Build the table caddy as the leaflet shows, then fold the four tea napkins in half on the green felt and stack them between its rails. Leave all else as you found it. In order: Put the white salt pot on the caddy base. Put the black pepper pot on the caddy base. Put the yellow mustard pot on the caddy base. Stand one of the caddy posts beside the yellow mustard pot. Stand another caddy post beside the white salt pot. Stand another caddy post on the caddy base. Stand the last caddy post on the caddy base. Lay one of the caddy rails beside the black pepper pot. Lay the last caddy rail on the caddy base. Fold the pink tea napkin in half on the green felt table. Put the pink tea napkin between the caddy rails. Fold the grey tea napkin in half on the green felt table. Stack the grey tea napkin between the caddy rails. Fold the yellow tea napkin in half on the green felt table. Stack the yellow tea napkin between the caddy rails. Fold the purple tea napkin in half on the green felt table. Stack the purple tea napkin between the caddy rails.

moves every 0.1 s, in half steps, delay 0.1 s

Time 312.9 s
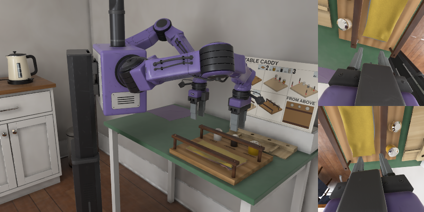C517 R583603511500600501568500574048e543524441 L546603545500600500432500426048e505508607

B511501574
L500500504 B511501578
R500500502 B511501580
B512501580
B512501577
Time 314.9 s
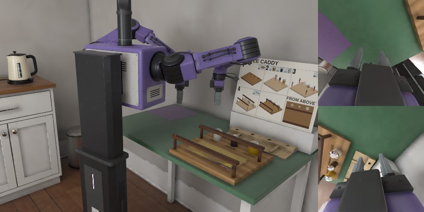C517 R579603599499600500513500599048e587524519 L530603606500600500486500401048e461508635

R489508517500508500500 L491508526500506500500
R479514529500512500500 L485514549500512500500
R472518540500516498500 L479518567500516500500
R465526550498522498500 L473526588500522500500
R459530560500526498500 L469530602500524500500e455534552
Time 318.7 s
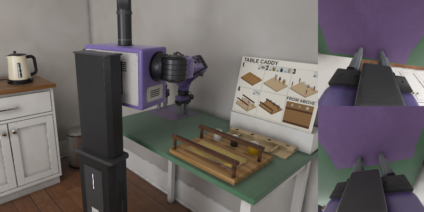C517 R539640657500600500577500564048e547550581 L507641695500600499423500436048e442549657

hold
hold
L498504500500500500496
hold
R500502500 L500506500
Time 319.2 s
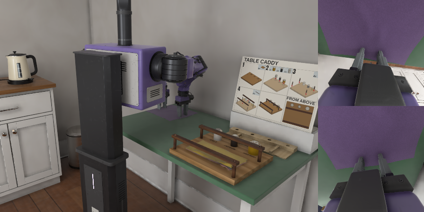C517 R539641657500600500577500564043e546550581 L507641695500600500423500436039e442549657

R500502500500500500495 L500506500498500500495
hold
R500504502500500500496
R500506502
R500508500
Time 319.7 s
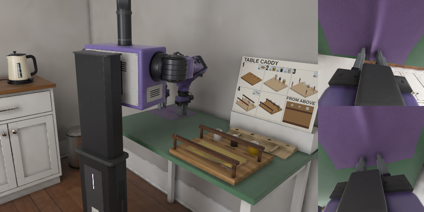C517 R539641657500600500577500564034e546550581 L507641695500600500423500436034e442549657

hold
R500508500500500500495 L500508500500500500495
hold
R500506502 L500508500500500500497
hold
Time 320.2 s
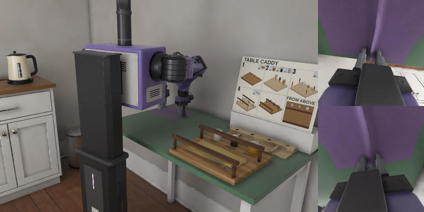C517 R538641657500600500577500564029e546551581 L507641695500600500423500436029e442549657

L500506502
R500508502
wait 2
L500508502500500500503
R502506502
hold
L500508500498500500497
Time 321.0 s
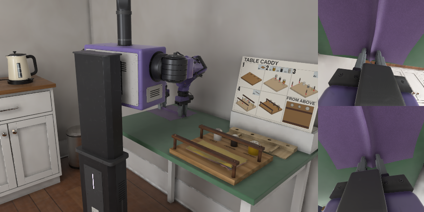C517 R538641657500600500577500564029e546551582 L507641695500600501423500436030e442549657

R500508502
L500506500
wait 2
L500508502
R502506502 L500508502500500500503
hold
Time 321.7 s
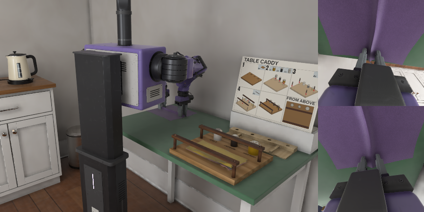C517 R538641657500600500577500564029e546551582 L507641695500600500423500436027e442549657

L500508500500500500497
R500508502
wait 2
L500506502
hold
L500508502498500500503
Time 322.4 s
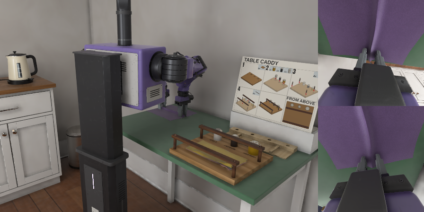C517 R538641657500600500577500564029e546551582 L507641695500600501423500436027e442549657

R500506502
L500508500500500500497
hold
R502508502
hold
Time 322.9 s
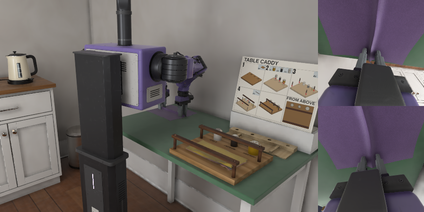C517 R539641657500600500577500564029e546551582 L507641695500600501423500436027e442549657

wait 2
R500506502 L500508500498500500503
hold
R500508502
L498508500500500500497
hold
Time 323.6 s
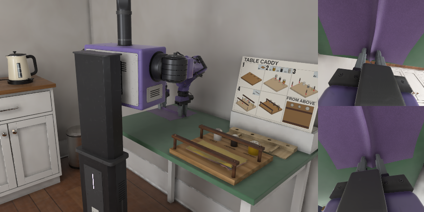C517 R538641657500600500577500564029e546551582 L507641695500600500423500436029e442549657

hold
R502506502 L500508502
hold
R500508502
L500508502498500500503
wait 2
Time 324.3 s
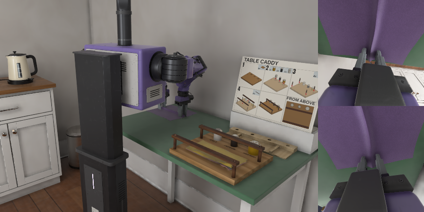C517 R538641657500600500577500564029e546551582 L507641695500600500423500436029e442549657

hold
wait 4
R502506502500500500495 L500506502500500500495
hold
R502508502500500500497 L500508500500500500497
hold
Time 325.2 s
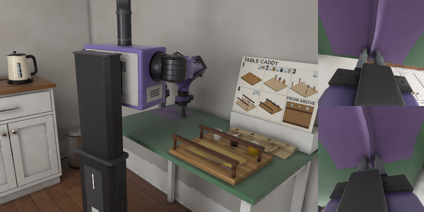C517 R539641657500600500577500564022e546551582 L507641695500600500423500436022e442549657

hold
hold
R500508500500500500495 L500508502498500500495
hold
hold
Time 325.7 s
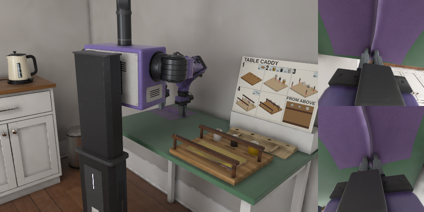C517 R538641657500600500577500564017e546551582 L507641695500600500423500436017e442549657

hold
R500506502500500502495 L500506502500500500495
hold
R502508502500500500497 L500508500500502500497
hold
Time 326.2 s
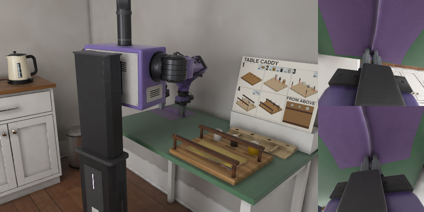C517 R538641657500600500577500564008e546551582 L507641695500600500423500436009e442549657

R500508500500500500503
L500506502500500500503
R502508500500500500497 L500508502500500500497
R500506500500500500497 L500508502498500500497
hold
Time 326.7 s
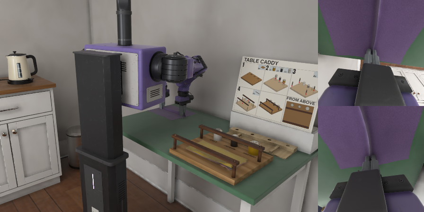C517 R539641657500600500577500564002e546550582 L507641695500600501423501436004e442549657

L498506500498500500497
R500508500
L498508500500500500506
R500508500500500500497 L498508500500500500497
L498508500500500500497
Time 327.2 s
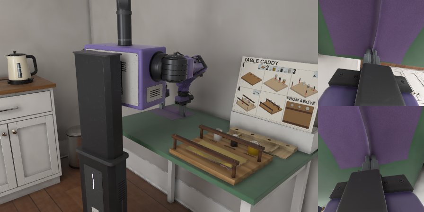C517 R539641657500600500577500564006e546550581 L507641695500600500423501436006e442549657

R500506500
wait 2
R500508500 L498506500498500500504
hold
L498508500
hold
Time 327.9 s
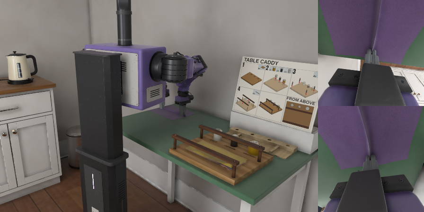C517 R539641657500600500577499564002e546550581 L507641695501600500423501436002e442549657

hold
R500502500 L498504500
R500496500 L498498500500498502500
R500488502498500502500 L498490500
R500478500 L498480498
R500466498 L500466496
R500458496 L500458494
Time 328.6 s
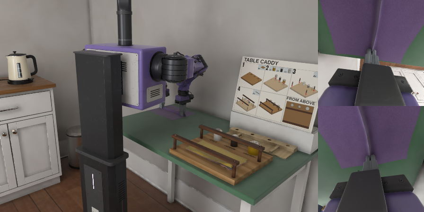C517 R539640657500600500577501564002e547549581 L506640695500600500423500436002e441548657

R504452494 L502450494
R506448492500498500500 L504448492
R507444488 L505444488498498502500
R509440485 L507440482
R509438482500498500500 L507438480e488464501
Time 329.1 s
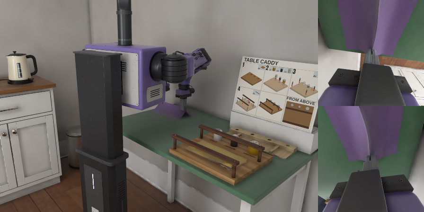C517 R539629656500600500576500564002e551540580 L507629694500600500424500435002e439541658

R511436481 L509436480500498500500e484466501
R511436481498498502500e525458477 L509436480
R509438482498498502500e525464477 L509438480500498500500
R509450480 L507450478
R505464478500498500500 L503464474498498500500
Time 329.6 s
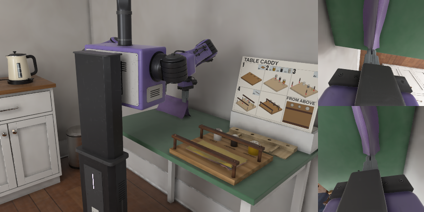C517 R542615652499600500576501565002e557530575 L509615690500600500425500434002e436533658

R503482474 L499484472
R496500470500498500500 L494500468500498500500
R490518466 L488518467500498500500
R482530463498498500500 L480530463
R476534461 L474534461
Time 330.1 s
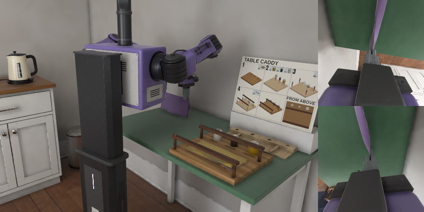C517 R542612646499600500575500566002e561525571 L508612683500600500425500433002e434528658

R468532460 L468532460
R462528460e508496492 L462528458e466500506
R456526458 L456526456e460500506
R454524456 L454524456e458500506
R452524456 L452524456
